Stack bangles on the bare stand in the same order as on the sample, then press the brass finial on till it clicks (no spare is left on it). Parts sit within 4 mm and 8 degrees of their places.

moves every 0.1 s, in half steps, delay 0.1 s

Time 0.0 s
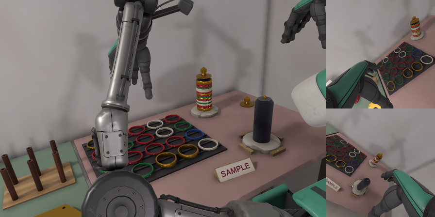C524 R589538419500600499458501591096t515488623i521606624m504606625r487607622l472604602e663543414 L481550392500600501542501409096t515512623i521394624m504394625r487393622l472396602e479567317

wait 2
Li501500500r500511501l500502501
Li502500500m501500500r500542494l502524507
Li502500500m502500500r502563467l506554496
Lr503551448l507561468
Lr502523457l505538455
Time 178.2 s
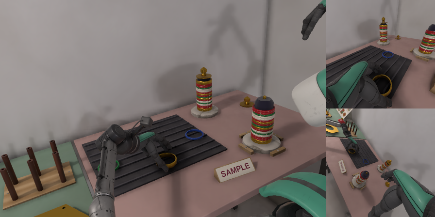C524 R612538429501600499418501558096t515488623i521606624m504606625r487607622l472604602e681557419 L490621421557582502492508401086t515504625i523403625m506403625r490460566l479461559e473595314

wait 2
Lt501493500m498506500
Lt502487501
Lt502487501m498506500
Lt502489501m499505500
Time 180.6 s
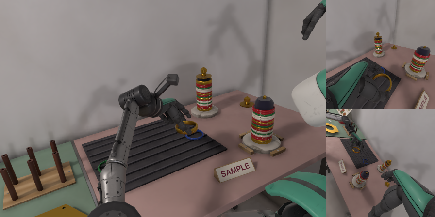C524 R612538429501600499418501558096t515488623i521606624m504606625r487607622l472604602e681557419 L510593426557582505496509400066t518487626i523403625m503410626r490460566l479461559e473587321

L599452523500494500500e508468546
L601456523500494500500e512460547
L601462523500494500500e518460548
L603466524500494500500e521460553
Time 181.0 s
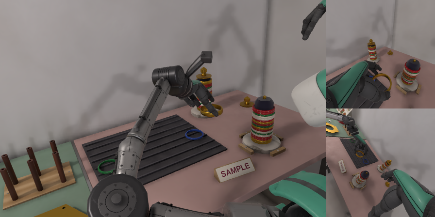C524 R612538429501600499418501558096t515488623i521606624m504606625r487607622l472604602e681557419 L534581432556582507501508400066t518487626i523403625m503410626r490460566l479461559e476578334

L603474524500494500500e526462559
L605478524502494501500e530458556
L608482523502494499500e536458557
L604490522e541460557
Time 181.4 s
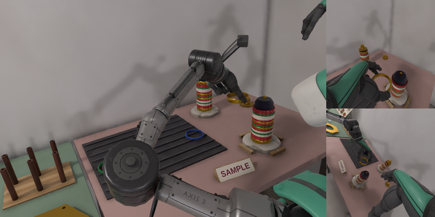C524 R612538429501600499418501558096t515488623i521606624m504606625r487607622l472604602e681557419 L554576436556582509504508400066t518487626i523403625m503410626r490460566l479461559e481572343

L587494522500498500500
L564500515500498500500
L535500507
hold
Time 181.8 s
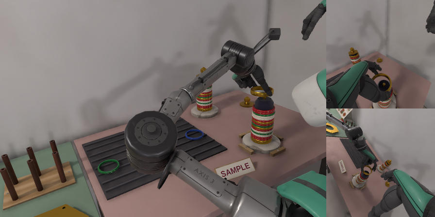C524 R612538429501600499418501558096t515488623i521606624m504606625r487607622l472604602e681557419 L573575441556582510506508401066t518487626i523403625m503410626r490460566l479461559e489565354

hold
hold
L500514500
L502530501
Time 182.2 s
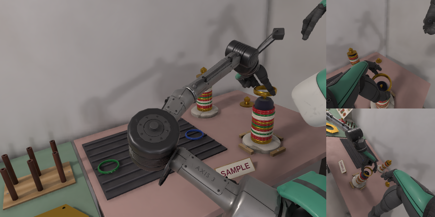C524 R612538429501600499418501558096t515488623i521606624m504606625r487607622l472604602e681557419 L574575441556582511506509401066t518487626i523403625m503410626r490460566l479461559e489565354

L500542500
L498544499
L498540499
L501530498
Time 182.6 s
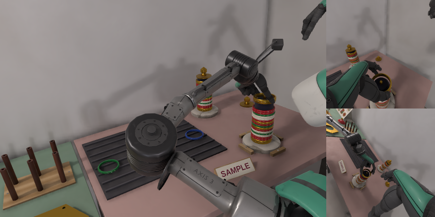C524 R612538429501600499418501558096t515488623i521606624m504606625r487607622l472604602e681557419 L574583441556582511506509401066t518487626i523403625m503410626r490460566l479461559e488568354

L502516499
L500506500
L500500500
hold
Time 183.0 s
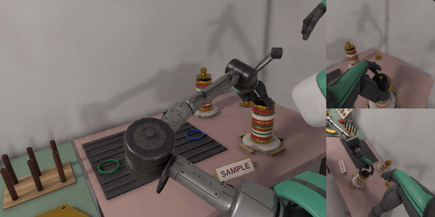C524 R612538429501600499418501558096t515488623i521606624m504606625r487607622l472604602e681557419 L574587441556582511506509401066t518487626i523403625m503410625r490460566l479461559e487569354

Lt500496500m500504500
Lt500499500m500501500
Lt500501500m500499500
L498492499t500501500i500498500m500499500e503490497
L494482498t500502500i500497500m500498500
L492462500t500503500i500497500m500497500
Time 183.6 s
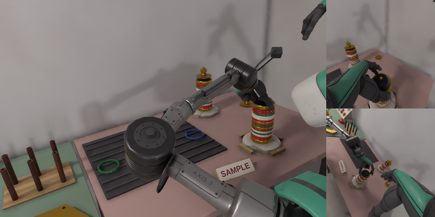C524 R612538429501600499418501558096t515488623i521606624m504606625r487607622l472604602e681558419 L573586441556582511506509401069t518489626i523401625m503409626r490460566l479461559e487568354

L494442500t500506500i500497500m500495500
L500424500t498510500i500499500m501495500
L508414500t498510499i500502500m502497500e523466508
L508424500t498508499i500504500e523466506
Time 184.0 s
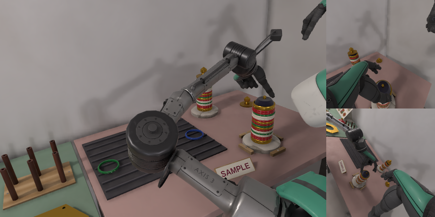C524 R612538429501600499418501558096t515488623i521606624m504606625r487607622l472604602e681557419 L573571441556582511506509401082t517498626i523399625m504403626r490460566l479461559e490564355

L506442500t498505499m502499500
L502468499
hold
hold
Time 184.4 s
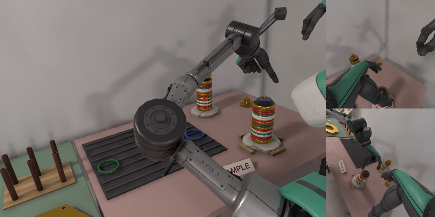C524 R612538429501600499418501558096t515488623i521606624m504606625r487607622l472604602e681558419 L574563441556582510506509401086t515503625i523402625m506402626r490460566l479461559e493560356

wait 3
L499502502
hold
L500500500
hold
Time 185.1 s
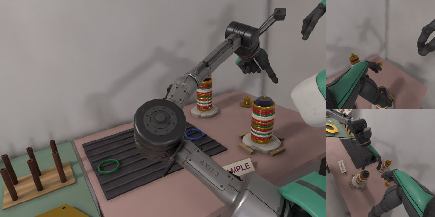C524 R612538429501600499418501558096t515488623i521606624m504606625r487607622l472604602e680558419 L574564442556582511506508401086t515503625i523402625m506402626r490460566l479461559e493560356

hold
B500501497
B500502489
B500504477
B501507464
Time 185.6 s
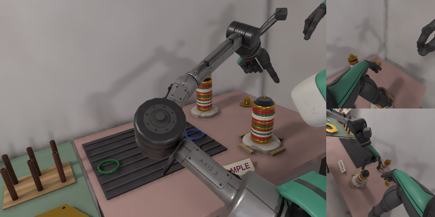C524 R614538429501600499420501559096t515488623i521606624m504606625r487607622l472604602e682558418 L576564442557582509504509400086t515503625i523402625m506402626r490460566l479461559e493560357

B501510453
B501511443
B501513435
B501514428
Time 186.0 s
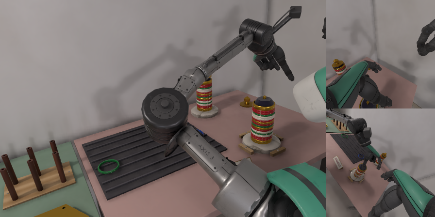C524 R627538426501600499429501571096t515488623i521606624m504606625r487607622l472604602e691558406 L591564444558582501489509401086t515503625i523402625m506402626r490460566l479461559e496560371

B501515423
B502515421
B502516421
B502515423
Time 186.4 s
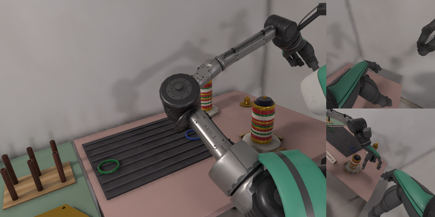C524 R648538416500600499449501586096t515488623i521606624m504606625r487607622l472604602e706558378 L618564443556582486465508407086t515503625i523402625m506402626r490460566l479461559e508560398

B501514427
B501513434
B501512442
B501510451
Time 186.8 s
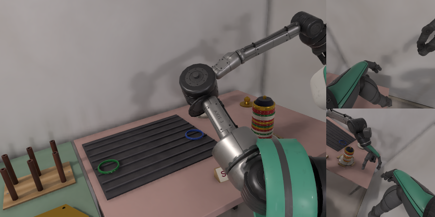C524 R662538405500600499467501594096t515488623i521606624m504606625r487607622l472604602e711558356 L638563437552582476447509416086t515503625i523402625m506402626r490460566l479461559e522560415

B501507462
B500505474
B500502487
hold
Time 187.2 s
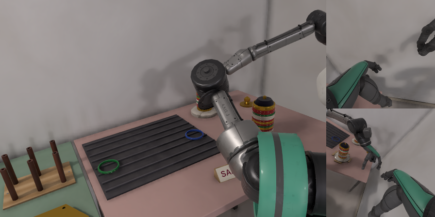C524 R667538400500600499475501597096t515488623i521606624m504606625r487607622l472604602e712558348 L646564434550582472440508420086t515503625i523402625m506402626r490460566l479461559e528560420

hold
hold
hold
hold
L490504514
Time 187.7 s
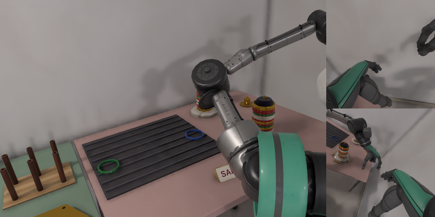C524 R667538400500600499475501597096t515488623i521606624m504606625r487607622l472604602e712558347 L646564434550582471440509420086t515503625i523402625m506402626r490460566l479461559e528560421

L477510533
L463518554
L455526567501498502500
L449530575502496507500
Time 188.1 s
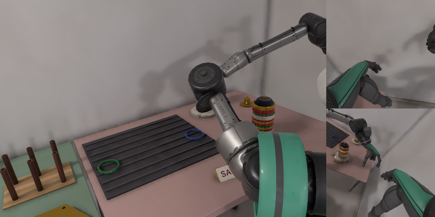C524 R667538400500600499475501597096t515488623i521606624m504606625r487607622l472604602e712558347 L641566440550582472440509420086t515503625i523402625m506402626r490460566l479461559e525564422

L448532579505494512500e480514499
L447534581507494514500
L448534579506492516500
L447536581505492518500
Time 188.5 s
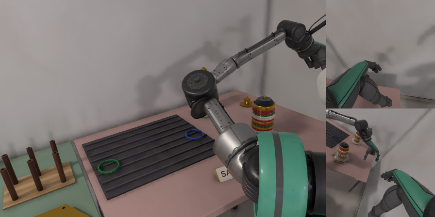C524 R667538399500600499475501597096t515488623i521606624m504606625r487607622l472604602e712557347 L629574459544587476443506418086t515503625i523402625m506402626r490460566l479461559e520569422

L447536581507490519500
L448536579509490519500
L448536579509490519500e504498501
L450536578509490521500
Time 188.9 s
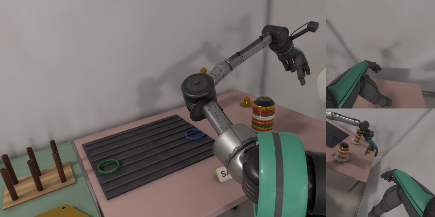C524 R667538400500600499475501597096t515488623i521606624m504606625r487607622l472604602e712558347 L618581474534592483448503415086t515503625i523402625m506402626r490460566l479461559e520571423

L449536580509490521500
L449540580509490519500
L450542578509490519500
L450542578509490519500
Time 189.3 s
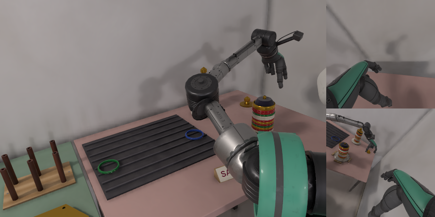C524 R667538400500600499475501597096t515488623i521606624m504606625r487607622l472604602e712558347 L607589492521597490454501411086t515503625i523402625m506402626r490460566l479461559e523571424

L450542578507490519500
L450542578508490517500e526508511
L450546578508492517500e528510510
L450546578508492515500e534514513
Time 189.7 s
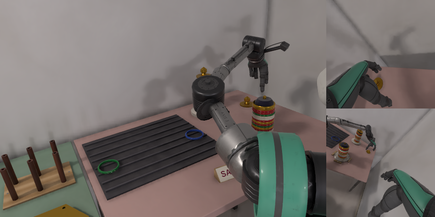C524 R667538400500600499475501597096t515488623i521606624m504606625r487607622l472604602e712558347 L595599508509600496460499408086t515503625i523402625m506402626r490460566l479461559e528574426

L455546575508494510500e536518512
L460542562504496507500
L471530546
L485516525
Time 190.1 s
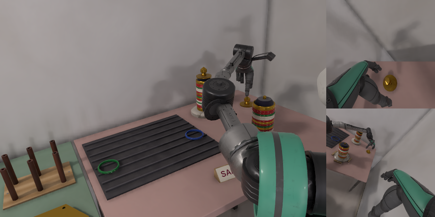C524 R667538400500600499475501597096t515488623i521606624m504606625r487607622l472604602e712557347 L585609524500600499464499407086t515503625i523402625m506402626r490460566l479461559e536577429

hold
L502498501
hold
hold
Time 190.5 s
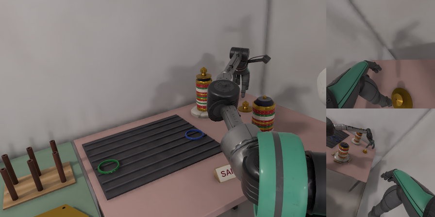C524 R667538400500600499475501597096t515488623i521606624m504606625r487607622l472604602e712557347 L583611527500600500464500407086t515503625i523402625m506402626r490460566l479461559e538579430

hold
L497488489500504500500
L496478476500510500500
L494474467501520498500
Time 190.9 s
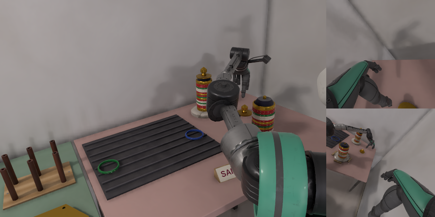C524 R667538400500600499475501597096t515488623i521606624m504606625r487607622l472604602e712558347 L583611526500600500463500407086t515503625i523402625m506402626r490460566l479461559e537578430

L496480462501528498500
L494492459500532500500
L494506459500534500500
L497520466498528499500
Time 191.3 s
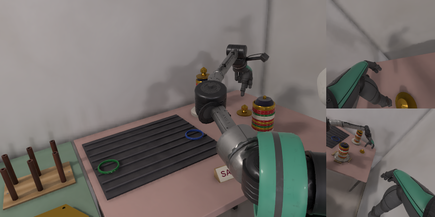C524 R667538400500600499475501597096t515488623i521606624m504606625r487607622l472604602e712558347 L582607518500600501444500417086t515503625i523402625m506402626r490460566l479461559e525579427

L496526476498520499500
L499518487
L499506496500504500500
hold
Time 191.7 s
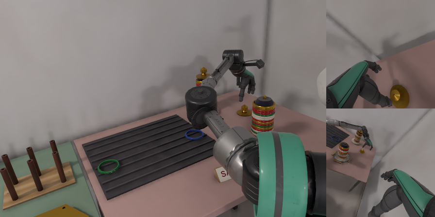C524 R667538400500600499475501597096t515488623i521606624m504606625r487607622l472604602e712558347 L582611514500600500435500424086t515503625i523402625m506402626r490460566l479461559e522581426

hold
L496488491498504499500
L493478481498508499500
L486478469501514498500
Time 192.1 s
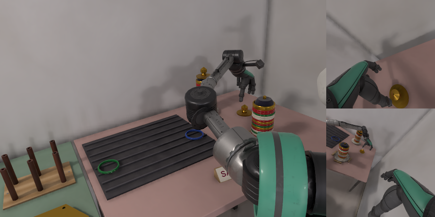C524 R667538400500600499475501597096t515488623i521606624m504606625r487607622l472604602e712558347 L581610513500600500433500425086t515503625i523402625m506402626r490460566l479461559e521581426

L482488460501520498500e461496483
L483510464500520500500e463506484
L490524477500516500500e475512491
L497522489
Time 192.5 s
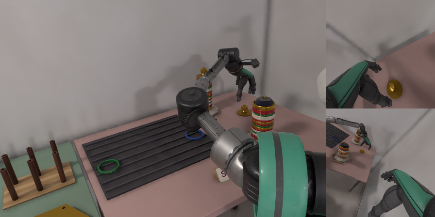C524 R667538399500600499475501597096t515488623i521606624m504606625r487607622l472604602e712557347 L578608506500600501425501434086t515503625i523402625m506402626r490460566l479461559e514581423

L499508498498504499500
hold
hold
L501498498
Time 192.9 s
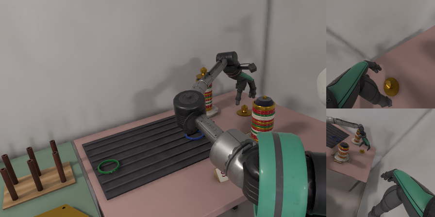C524 R667538400500600499475501597096t515488623i521606624m504606625r487607622l472604602e712558347 L578611505501600500422501437086t515503625i523402625m506402626r490460566l479461559e513583423

hold
L500502500t500497499i500506500m500505499
L500510500t500491499i500512500m500511499
L501520498t500490499i500513500m500512500
L501528498t500488500i500512500m500512500
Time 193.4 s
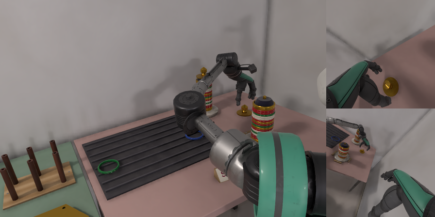C524 R667538400500600499475501597096t515488623i521606624m504606625r487607622l472604602e712558347 L578613505501600500422500437068t515495624i523413625m506412625r490460566l479461559e512583423

L500532500t500488500i500512500m500512500
L500534500t500488500i500510500m500511500
L500532500i500505500m500505500
L500526500t500498500i500503500m500504500
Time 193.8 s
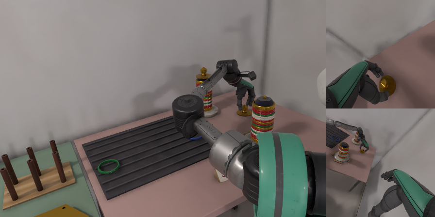C524 R667538400500600499475501597096t515488623i521606624m504606625r487607622l472604602e712558347 L578620505500600500422500437042t515482624i523425625m506425625r490460566l479461559e511586423

L499518498t500502500i501500500m500499500
L499510498t500497500i500503500m500503500
L500506500t500499500i500501500m500501500
Lt500496500i500502500m500502500
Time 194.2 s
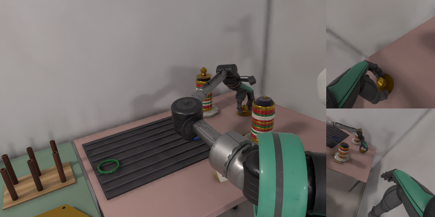C524 R667538400500600499475501597096t515488623i521606624m504606625r487607622l472604602e712558347 L578623505501600500422500437039t515481624i524427625m506426625r490460566l479461559e511588423

Lt500499500i500499500m500500501
hold
hold
Lm500500499
hold
L501498498
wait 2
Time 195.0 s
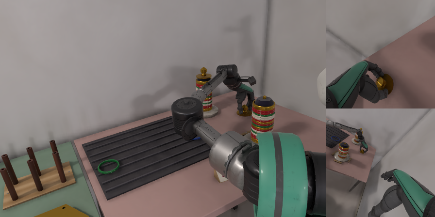C524 R667538400500600499475501597096t515488623i521606624m504606625r487607622l472604602e712558347 L578624505501600500422500437038t515479624i524427625m506427625r490460566l479461559e511588423

hold
Lt500495500i500505500m500505500
Lt500489500i500511500m500510500
Lt500489500i500512500m500511500
Lt500497500i500501500m500501500
Lt500493498i499502499m500502499r500499498l500500499
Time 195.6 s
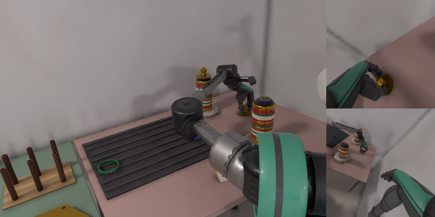C524 R667538400500600499475501597096t515488623i521606624m504606625r487607622l472604602e712558347 L578624505500600500422500437019t516470624i524437626m506436625r490460566l479461559e511588423

Lt501488496i499504498m500504498r500500497l500500497
Lt501484495i499509498m500508497r500500497
Lm500508497r500500497l501500497
Lr500500497
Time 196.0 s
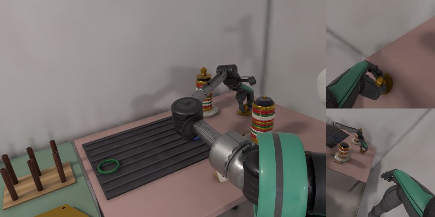C524 R667538400500600499475501597096t515488623i521606624m504606625r487607622l472604602e712558347 L578624505501600500422500437014t516466623i523437625m506436624r490460563l479461557e511588423

Li499507498r500500497l501499498
Lr500500497l500499498
Ll500500498
Lr500499497l500500498
L501492498
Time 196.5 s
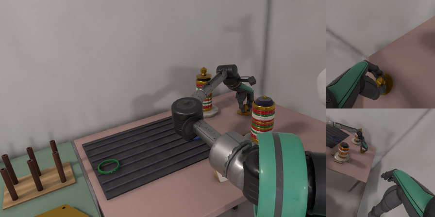C524 R667538400500600499475501597096t515488623i521606624m504606625r487607622l472604602e712558347 L578624505501600500422500437014t516466623i523438625m506437624r490460559l479460553e511588423

L501478498
L501454496r500499499l500499499
L500430492e505470497
L499410481502504501500e502462494
